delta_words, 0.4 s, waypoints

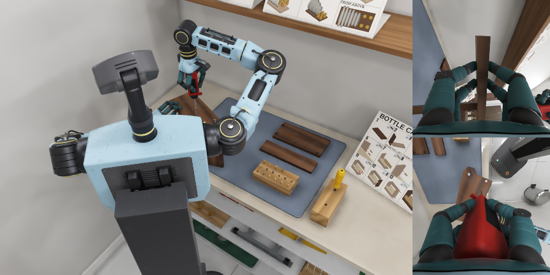R -114 809 1090, 1 100 0, -62 0 -79, 16, tips 19 -16 129, 19 16 129, -19 18 130, -19 -18 130. L -203 1011 1206, 84 -10 53, -10 -99 -4, 8, tips 19 13 130, 19 -12 130, -19 -12 130, -19 13 130. Base. Camera 1291, -6 71 71, 100 8 0

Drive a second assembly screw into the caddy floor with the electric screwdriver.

R left 4 near 5 ccw 2 close 16t498527486i503456462m503454465r503545465 L left 8 up 1 near 8 ccw 2 close 8t500468479i499541467m499543465r499455459 B509510482
